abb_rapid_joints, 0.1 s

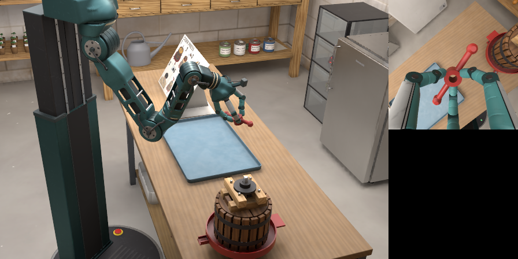R joints -13 27 130 35 -98 143, 520 177 319, 46 19 -87, -31 -88 -35, 29, tips 0 -24 151, 20 12 151, -19 11 151. Torso joints 702. Base. Camera 1106 -1163 1143, -42 75 -52, 86 50 2
MoveAbsJ [-12.7,26.9,130.1,35.4,-97.7,142.6], vmax, fine, tool0;
g_MoveTo 29.2;
Set_thumb [0.0,-24.2,151.1];
Set_index [20.0,11.5,150.6];
Set_middle [-18.6,10.7,150.9];
Set_torso [702.1];
Set_base [0.0,0.0,0.0];

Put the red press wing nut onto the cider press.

MoveAbsJ [-6.6,29.6,125.7,32.9,-94.0,143.1], vmax, fine, tool0;
g_MoveTo 14.6;
Set_thumb [0.0,-7.6,143.3];
Set_index [3.0,-4.5,138.6];
Set_middle [-2.6,-0.3,141.9];
